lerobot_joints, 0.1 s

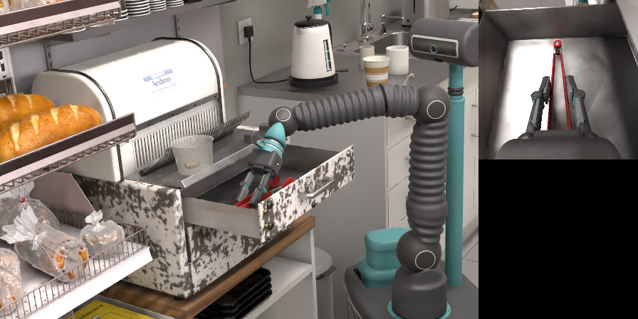R joints 94 -10 106 45 55 114, 160 -481 25, 54 -55 -64, -71 -70 0, 29. Torso joints 142. Camera 1938 -754 744, -94 14 -32, 17 98 -8
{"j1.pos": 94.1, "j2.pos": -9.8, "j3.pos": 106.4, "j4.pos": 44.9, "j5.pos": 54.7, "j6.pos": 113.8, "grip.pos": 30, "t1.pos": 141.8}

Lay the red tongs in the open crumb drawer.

{"j1.pos": 94.1, "j2.pos": -9.8, "j3.pos": 106.3, "j4.pos": 44.8, "j5.pos": 54.9, "j6.pos": 113.9, "grip.pos": 53, "t1.pos": 141.6}
